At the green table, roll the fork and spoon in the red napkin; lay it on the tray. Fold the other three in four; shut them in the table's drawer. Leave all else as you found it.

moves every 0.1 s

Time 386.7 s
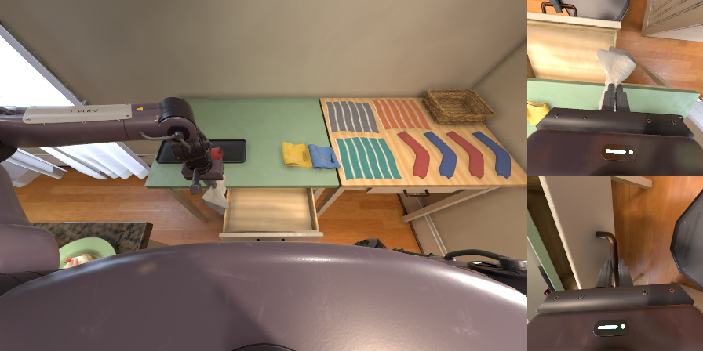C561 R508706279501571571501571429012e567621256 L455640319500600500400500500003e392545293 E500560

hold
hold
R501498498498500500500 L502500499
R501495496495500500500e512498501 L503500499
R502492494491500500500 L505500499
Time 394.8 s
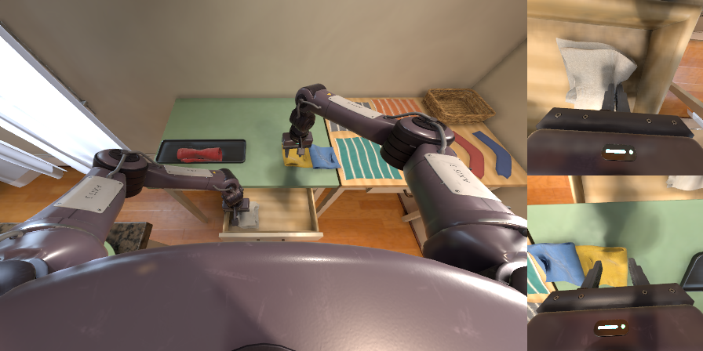C561 R532659365501600505400501494048e575570306 L470708316500600500400500500003e419585299 E500560

L496510499
L497507499
L498505499
hold
hold
hold
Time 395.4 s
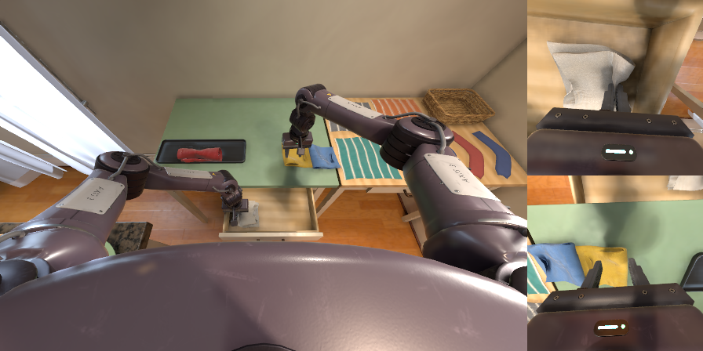C561 R532659365501600505400501494048e575570306 L469710316500600500400500500004e419587299 E500560

L499501498500500500490e504499502
L499498498500500500510
L497499499500500501505
L496499499500500501511
L495499498
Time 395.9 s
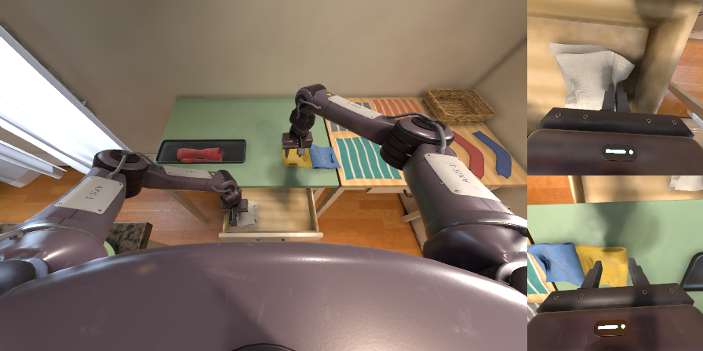C561 R532659365501600505400501494048e575570306 L468709316500600500400500500008e419585299 E500560

L495500498500500500519
L496499499
L496499499
L498499500
L500498500
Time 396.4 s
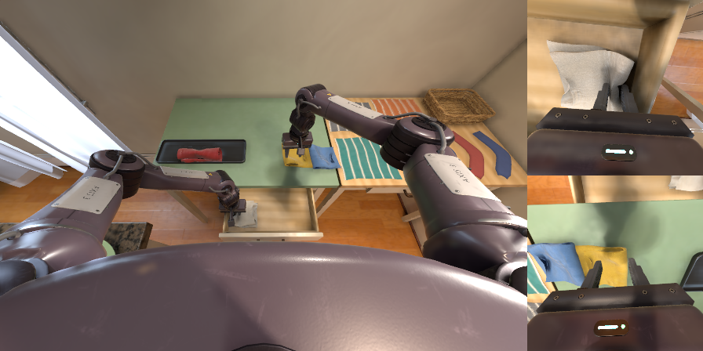C561 R532659365501600505400501494048e575570306 L466710316500600500400500500022e417585298 E500560

L500493499
L500488499
L500485499
L501483500
L505483500
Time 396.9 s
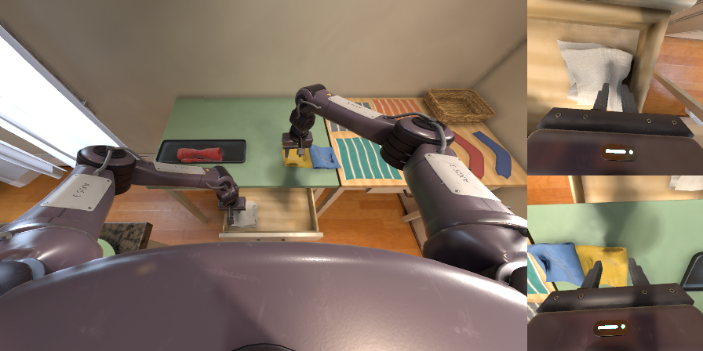C561 R532659365501600505400501494048e575570306 L467702316500600500400500500022e414582299 E500560

L508486499499500500496
L509489499e507495506
L510492499
L506495499
L502498499
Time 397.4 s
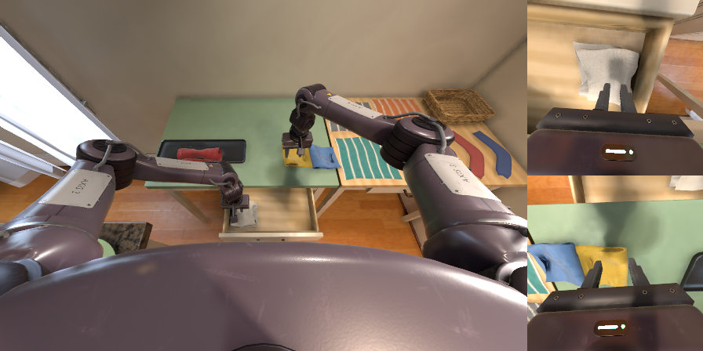C561 R532659365501600505400501494048e575570306 L471698316500600500400500500018e416579301 E500560

hold
hold
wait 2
L500492499501500500504
L499482499501500500508
L497472498
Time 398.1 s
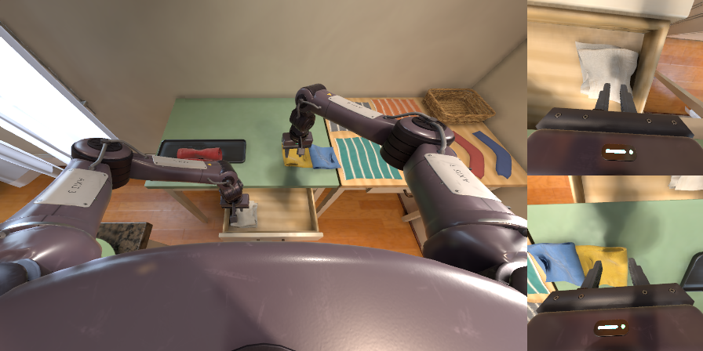C561 R532659365501600505400501494048e575570306 L471696316500600500400500500018e414578301 E500560

L495465497500500501510
L495462497e488479502
L494463496499500500504e487477501
L489465494499501500500
L484466493500502500504
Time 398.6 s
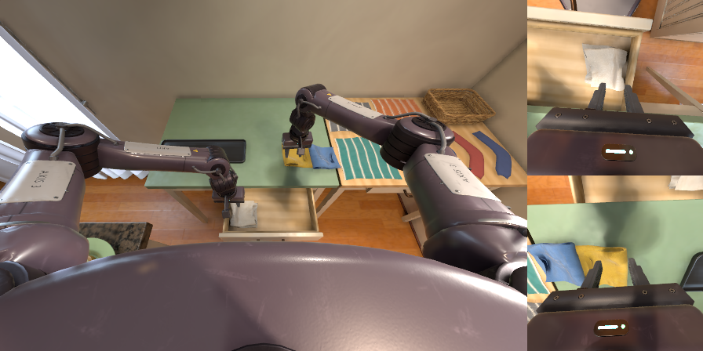C561 R532659365501600505400501494048e575570306 L467674314500600500400500501034e405566300 E500560

L477466491500504500500
L470465490500505500504
L466466489500506500500
L465468488500506500504e471478473
L467471489499506501500
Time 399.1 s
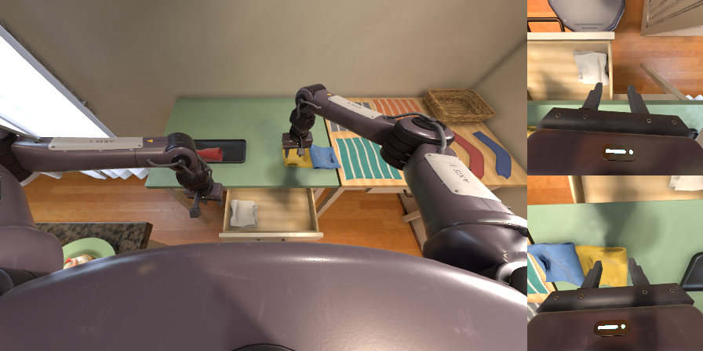C561 R532659365501600505400501494048e575570306 L451655309500600501401500511046e387554288 E500560

L471476490499506501504
L479483493500504500500
L486488495500502500500
L493494497
hold
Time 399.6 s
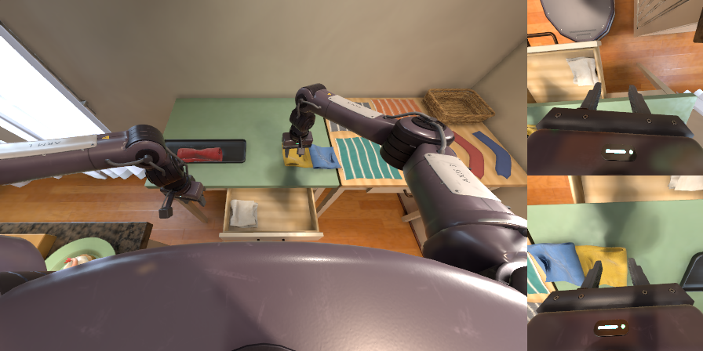C561 R532659365501600505400501494048e575570306 L440647306500600500402500517050e379550276 E500560

hold
hold
hold
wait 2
L502499499
hold
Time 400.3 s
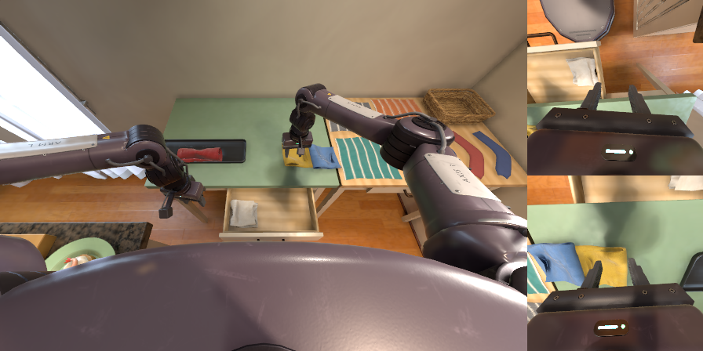C561 R532659365501600505400501494048e575570306 L440647306500600500401500517050e379550277 E500560

hold
hold
B503500500
B512500500
B522500500
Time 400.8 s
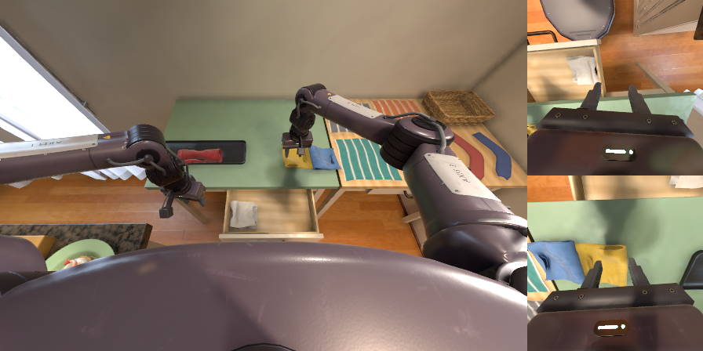C560 R532659366501600505400501494048e575570308 L440647307500600500401500517050e379550278 E500560

B528500500
B528500500
B521500499
hold
hold
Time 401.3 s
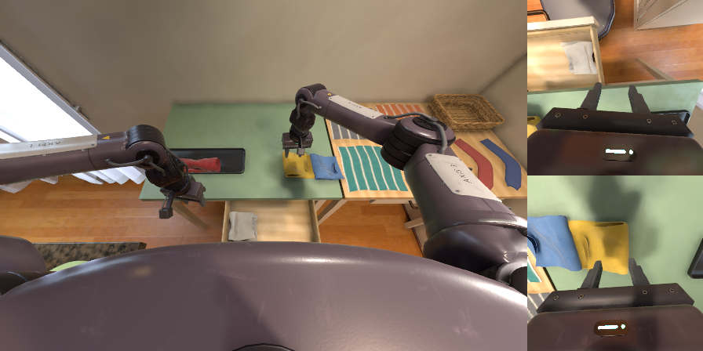C561 R532660364501600504400501494048e576570303 L440647304500600499401500517050e379550274 E500560

L501497492501501500500
hold
hold
hold
hold
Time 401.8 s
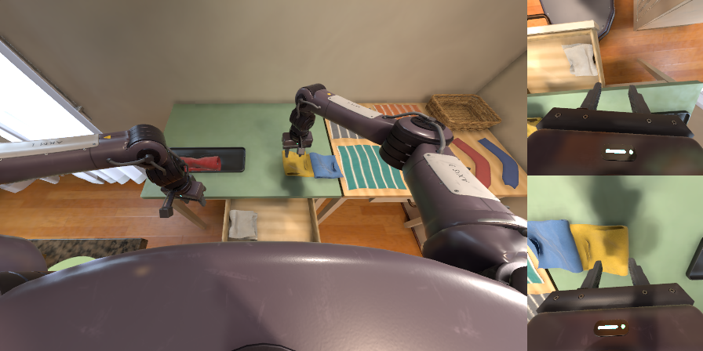C561 R532659365501600504400501494048e575570305 L440647306500600500402500518050e379550276 E500560

hold
hold
hold
R498504500499500500500
R495510503
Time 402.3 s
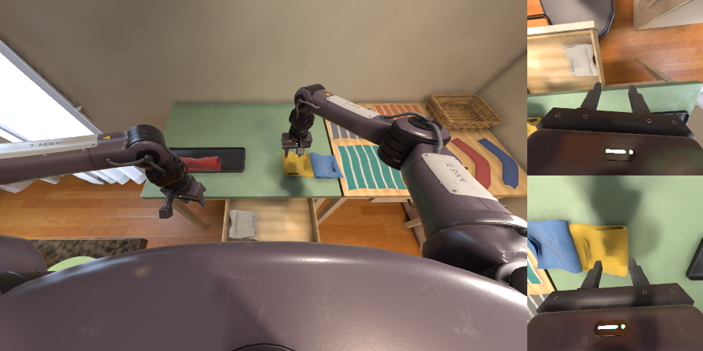C561 R532661366501600504400501494048e574570307 L440647306500600500402500518050e378550277 E500560

R491517505498500500500
R489521505497500500500
R490521503
R494519502499500499500
R498516500
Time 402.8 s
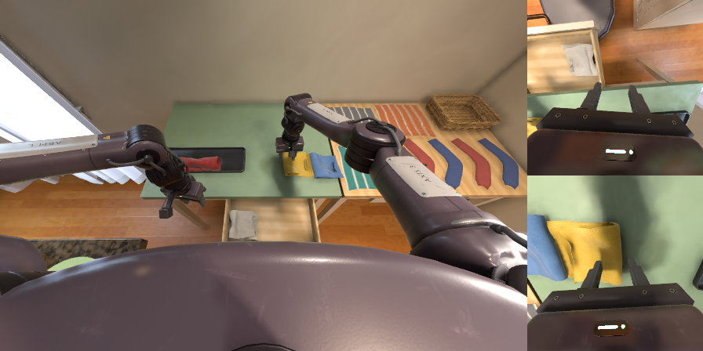C561 R527672369502600500400502494048e557574307 L440647306500600500402500518050e379550277 E500560

R500514498
R502514497
R501512498
R501511497
R501509496
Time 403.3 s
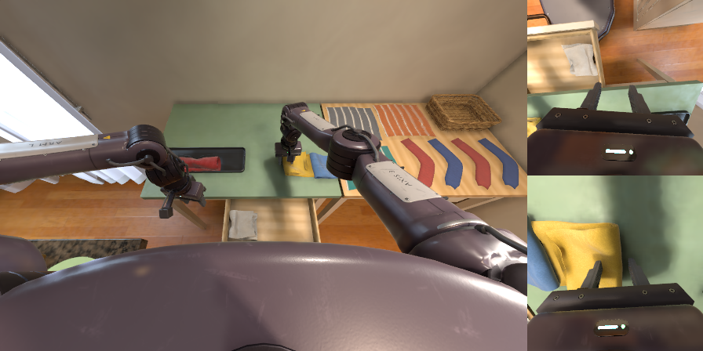C561 R527680369502600500400502494048e547578305 L440647306500600500402500518050e379550277 E500560

R501507497
R501504497
R502502497e490502497 Le501500502
R502501497500500501492
R504502495e502499500
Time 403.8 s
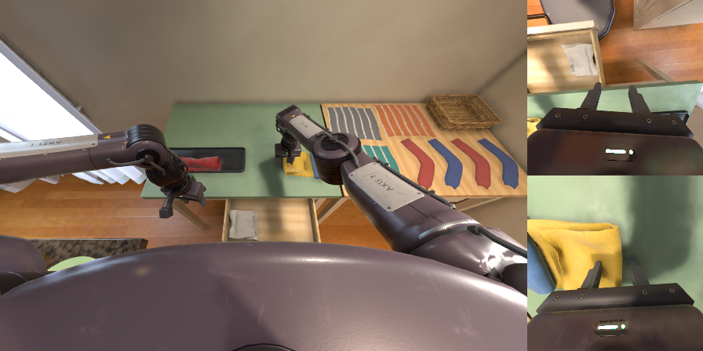C561 R527682370502600500400502494048e540579304 L440647306500600500402500518050e379550277 E500560

R505501495e509499502
R507502495e511499503
R506501495500500501493e510500504
R507501495e507501503
R506502495500500500493e504502501
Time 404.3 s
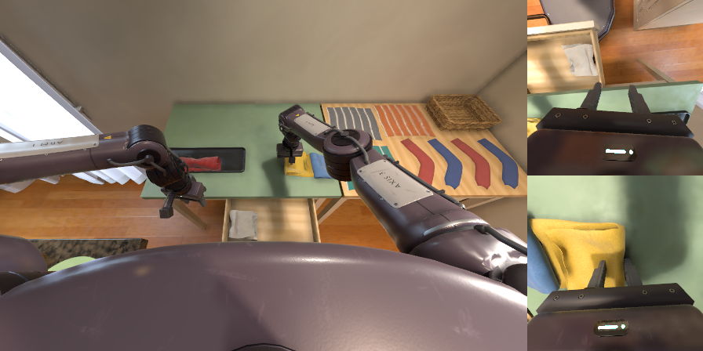C561 R529682370502600500400502494033e545578305 L440647306500600500402500518050e379550277 E500560

R507502496e503501501
R505501495499500501493e503501500
R505502495
R503502496500500500497
hold
